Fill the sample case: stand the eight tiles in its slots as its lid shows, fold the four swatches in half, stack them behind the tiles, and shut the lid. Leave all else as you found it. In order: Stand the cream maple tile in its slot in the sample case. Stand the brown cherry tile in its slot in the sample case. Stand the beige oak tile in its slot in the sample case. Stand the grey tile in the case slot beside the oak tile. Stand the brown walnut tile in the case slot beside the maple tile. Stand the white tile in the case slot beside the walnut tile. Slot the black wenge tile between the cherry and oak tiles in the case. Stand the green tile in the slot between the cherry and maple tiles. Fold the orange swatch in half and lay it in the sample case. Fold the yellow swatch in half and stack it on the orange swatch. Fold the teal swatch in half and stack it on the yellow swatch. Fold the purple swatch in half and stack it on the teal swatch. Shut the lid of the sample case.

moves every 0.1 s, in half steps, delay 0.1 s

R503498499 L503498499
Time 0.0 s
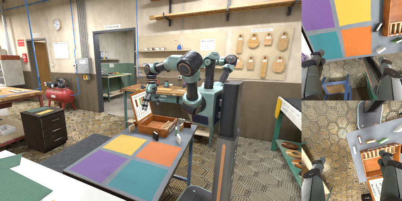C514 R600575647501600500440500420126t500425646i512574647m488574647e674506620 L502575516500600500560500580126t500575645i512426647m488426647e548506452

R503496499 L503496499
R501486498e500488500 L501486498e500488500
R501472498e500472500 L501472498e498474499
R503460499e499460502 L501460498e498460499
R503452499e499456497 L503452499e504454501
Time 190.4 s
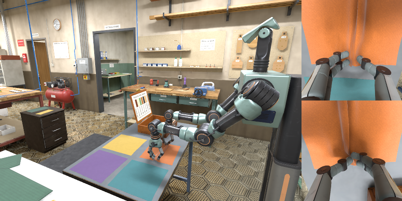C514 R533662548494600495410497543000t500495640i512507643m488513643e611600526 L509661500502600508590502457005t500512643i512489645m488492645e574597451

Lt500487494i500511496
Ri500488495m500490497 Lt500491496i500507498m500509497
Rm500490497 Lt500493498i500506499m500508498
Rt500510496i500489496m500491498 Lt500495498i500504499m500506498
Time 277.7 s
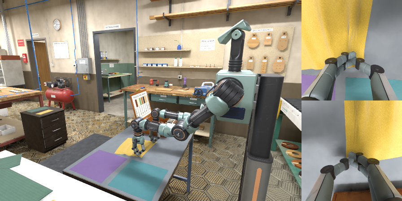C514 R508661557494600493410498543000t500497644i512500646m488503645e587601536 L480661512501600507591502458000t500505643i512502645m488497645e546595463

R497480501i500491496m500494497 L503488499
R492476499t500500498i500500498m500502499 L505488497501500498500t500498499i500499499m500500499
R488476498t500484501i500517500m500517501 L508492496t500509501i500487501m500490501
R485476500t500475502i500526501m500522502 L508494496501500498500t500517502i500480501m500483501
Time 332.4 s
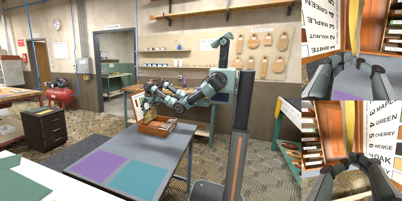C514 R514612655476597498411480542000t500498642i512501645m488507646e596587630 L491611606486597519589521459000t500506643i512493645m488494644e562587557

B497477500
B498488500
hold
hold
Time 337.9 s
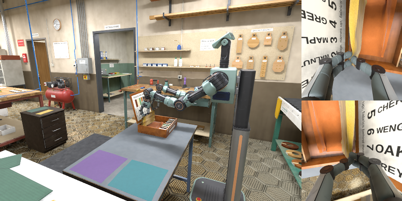C514 R507628666473596501412475541000t500497642i512501645m488507646e598585640 L484628616481596520587526459000t500506643i512493645m488494644e562584562

R504526499 L505526497
R510524495 L508522496500500500500
R514522494 L513522494
R515518492499500497500 L516518490499500497500
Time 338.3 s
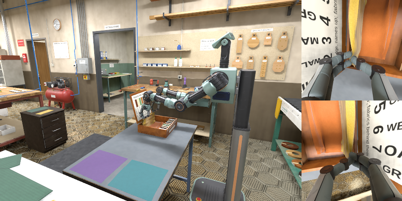C514 R508633665472596501412474541000t500497642i512501645m488507646e600587639 L485633616481596520587526459000t500506643i512493645m488494644e563586561

R519520492 L520520490
R522518490499500496500 L520518490497500495500
R525520489497500495500 L525520489497500495500
R525518489497500495500 L525518489497500495500
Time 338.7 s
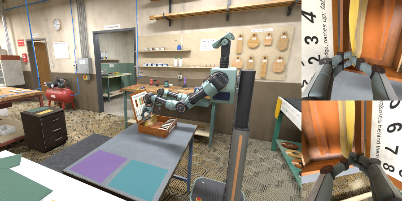C514 R512638663475597500412478541000t500497642i512501645m488507646e602590638 L489637614484597519588522459000t500506643i512493645m488494644e565589560

R526518490498500493500 L527520488498500493500
R525520487496500492500 L525518487496500492500
R525518489496500492500 L523518486496500492500
R525520489498500493500 L523518488497500495500
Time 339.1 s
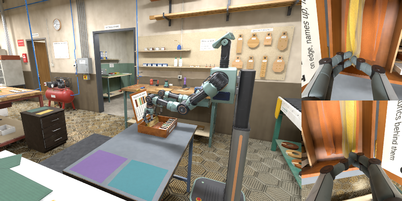C514 R517642661480598497411483542000t500498642i512501645m488507646e604592637 L494642612489598516589517458000t500506643i512493645m488494644e568591559

R517510493 L515512492499500497500
R508502496
hold
L503496499
hold
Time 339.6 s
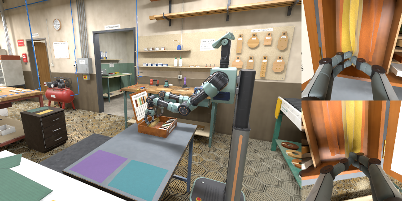C514 R519644660482598497410485542000t500498642i512501645m488507646e605593636 L496644611490598516589516458000t500506643i512493645m488494644e569592559

hold
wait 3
R512508495499500497500 L511508493499500497500
R521516492497500495500 L520516490497500495500
R526522490495500494500 L525522487496500492500
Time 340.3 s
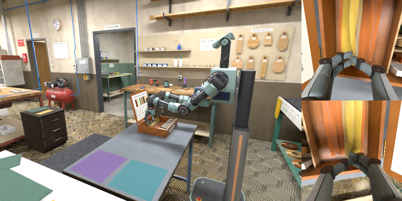C514 R520645660483598496410486542000t500498642i512501645m488507646e606594636 L497645610491598515590514458000t500506643i512493645m488494644e570593559

R525520489495500494500 L525520489496500492500
R523522488498500493500 L523522488498500493500
R523524488498500493500 L523524488497500495500
R523524488498500493500 L521522488497500495500
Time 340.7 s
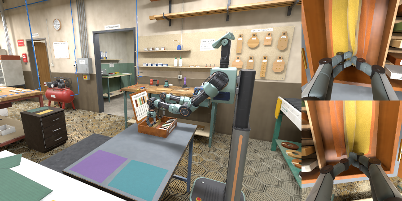C514 R525650657487599494410491542000t500498642i512501645m488507646e608596635 L502650608496599513590509458000t500506643i512493645m488494644e572595558

R521520492498500493500 L519520492497500495500
R519518492497500495500 L518518491497500495500
R517518493497500495500 L518518491497500495500
R517516493497500495500 L516516490497500495500
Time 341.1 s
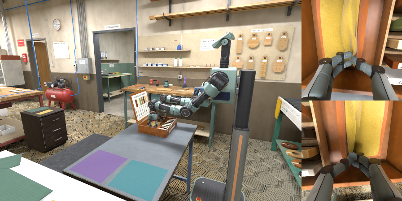C514 R529654656491599492410495542000t500498642i512501645m488507646e609597634 L505654607500599511590505458000t500506643i512493645m488494644e573597557

R514514494 L515514492497500495500
R509508497499500497500 L510508495
hold
hold
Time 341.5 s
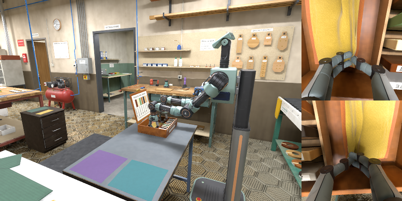C514 R531657655494599491409498543000t500498642i512501645m488507646e610598634 L508657605503599510591502458000t500506643i512493645m488494644e574597557

R503498499
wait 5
Rt500505498i500496498m500493497 Lt500494498i500506498
Rt500496500i500505500m500501499 Lt500502500i500498500m500497500
Rt500484503i500517502m500511501 Lt500513502i500488501m500487502
Rt500478503i500519502m500516501 Lt500519502i500484501m500483502
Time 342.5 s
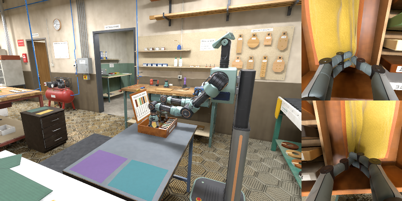C514 R531657655494599491409499542000t500496642i512503644m488508646e610598634 L508657605503599510591502458000t500507643i512492645m488493644e574597557

Rt500480503i500519502m500515501 Lt500516502i500486501
Rt500490501m500509500
hold
Ri500502500
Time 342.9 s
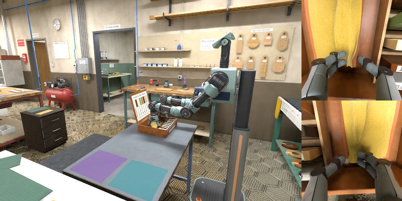C514 R531657655494599491409499542031t500475646i512523647m488523647e610598634 L508657605503599510591502458030t500524645i512477646m488477647e574597557

hold
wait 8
R503496499 L503496499
R503494499 L503494499
R505494497 L505494497
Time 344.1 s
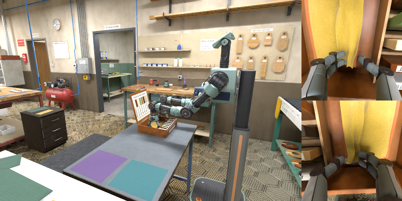C514 R531657655494599491409499542032t500475646i512524647m488524647e610598634 L508657605503599510591502458031t500525645i512476646m488476647e574597557

R505494497 L506494495
R508492496 L508492496
R508490496 L508490496
R508486496 L507486498
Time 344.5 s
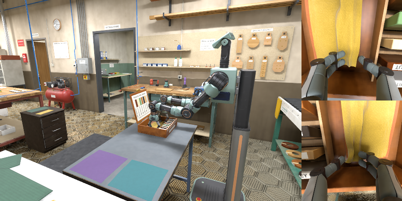C514 R532656654494599491409498542032t500475646i512524647m488524647e611599633 L509655605503599510591502458031t500525645i512476646m488476647e575598557

R505482497 L505482497
R504476499 L503476499
R502476501 L503478499
L501484498
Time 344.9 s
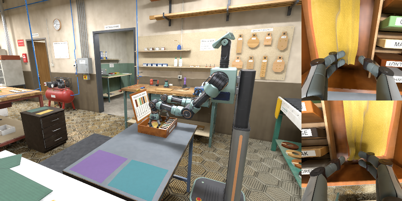C514 R532652654494599491409498542032t500475646i512524647m488524647e611599633 L509652605503599510591502458031t500525645i512476646m488476647e576598557

hold
R503498499
hold
R501488498502500501500 L500490500
R496468501504500499500 L495468503497500501500
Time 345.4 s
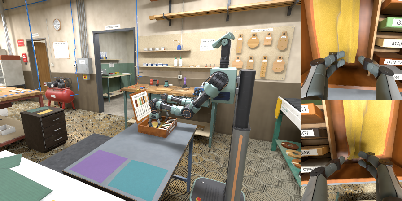C514 R532651654494599491409499542032t500475646i512524647m488524647e611598632 L509651605503599510591502458031t500525645i512476646m488476647e575598557

R489450503t500494500i500506500m500506500 L490448505495500503500t500506500i500494500m500494500
R482444505504500499500 L483442507
R477444505 L479446508497500501500
R473444506 L474446509
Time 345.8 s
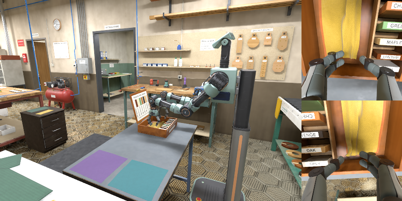C514 R529642655495600494409498542041t500470646i512529647m488529647e606595633 L506642606501600508590502457041t500530645i512472646m488472647e571594560

R475454507t500499500 L477454507
R486474504 L488474505m500499500
hold
hold
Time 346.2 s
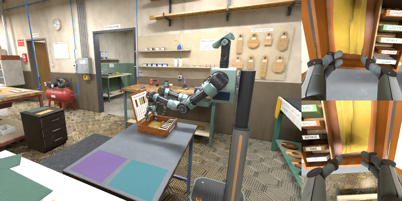C514 R525635656495600494409498542044t500469646i512530647m488530647e602591634 L502635607501600507591502458043t500531645i512470646m488470647e568590561

hold
hold
B500501500
B499505500
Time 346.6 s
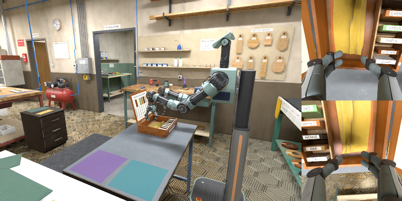C514 R525635656495600494409498542044t500469646i512530647m488530647e602591634 L502635607501600507591502458044t500531645i512470646m488470647e568590561

B497511500
B495517500
R502496492 B493524501
B491531501
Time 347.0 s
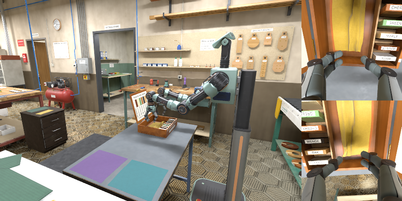C514 R524635650495600494409498542044t500469646i512530647m488530647e601591628 L501635601501600507591502458044t500531645i512470646m488470647e567590555

B490537500
B489542500
B487548501
B485553501
